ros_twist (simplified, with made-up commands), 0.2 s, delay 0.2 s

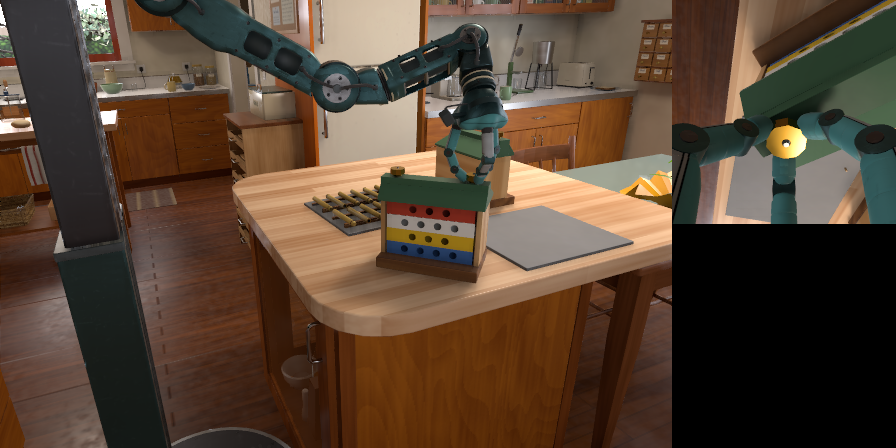R 574 -254 1117, 0 0 -100, 29 96 0, 22, tips 0 -18 151, 18 10 152, -16 9 151. Base. Camera -23 -971 1377, 36 86 -37, 92 -40 -3

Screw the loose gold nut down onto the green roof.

twist: {linear: {x: -0.004, y: -0.001, z: 0.000}, angular: {x: -0.03, y: 0.01, z: -0.56}}
gripper: {position: 0.006}
thumb: {thumb_x: 0.000, thumb_y: 0.000, thumb_z: 0.000}
index: {index_x: 0.000, index_y: 0.000, index_z: 0.000}
middle: {middle_x: 0.000, middle_y: 0.000, middle_z: 0.000}
cmd_vel: {linear: {x: 0.000, y: 0.000}, angular: {z: 0.00}}
